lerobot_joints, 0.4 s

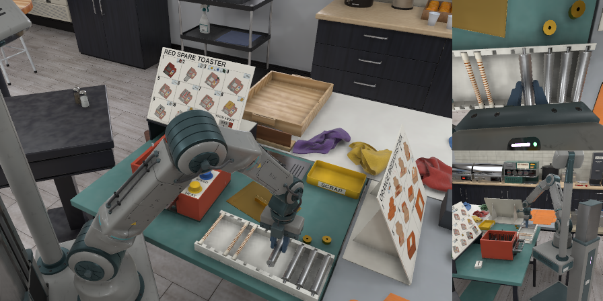R joints 25 33 30 112 -25 41 -23, 530 -12 67, 0 0 -100, 68 -73 0, 23. Torso joints 440. Base. Camera 136 -634 913, 28 77 -58, 94 -35 0
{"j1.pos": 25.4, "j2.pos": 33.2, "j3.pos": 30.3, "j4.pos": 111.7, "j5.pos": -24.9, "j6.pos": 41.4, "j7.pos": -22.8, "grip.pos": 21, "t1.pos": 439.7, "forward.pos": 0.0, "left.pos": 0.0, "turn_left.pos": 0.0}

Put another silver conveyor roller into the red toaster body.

{"j1.pos": 21.5, "j2.pos": 26.5, "j3.pos": 37.6, "j4.pos": 115.6, "j5.pos": -24.0, "j6.pos": 44.7, "j7.pos": -28.8, "grip.pos": 13, "t1.pos": 439.7, "forward.pos": 0.0, "left.pos": 0.0, "turn_left.pos": 0.0}
